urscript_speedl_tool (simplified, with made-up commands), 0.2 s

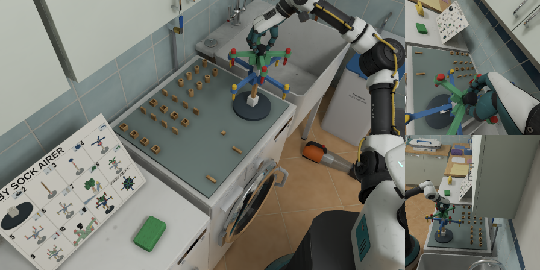R 205 737 963, 0 100 -1, -100 0 -10, 26, tips 14 26 124, 24 67 125, 6 68 125, -10 40 61, -21 40 55. Base. Camera 1901, 0 79 62, 100 0 0

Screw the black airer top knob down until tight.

speedl(in_tool([0.002, 0.001, 0.002, -0.01, 0.00, 1.16]), a=5)
rq_move(225)
set_thumb([0.000, 0.000, 0.000])
set_index([0.000, 0.000, 0.000])
set_middle([0.000, 0.000, 0.000])
set_ring([0.000, 0.000, 0.000])
set_little([0.000, 0.000, 0.000])
set_base([0.000, 0.000, 0.00])
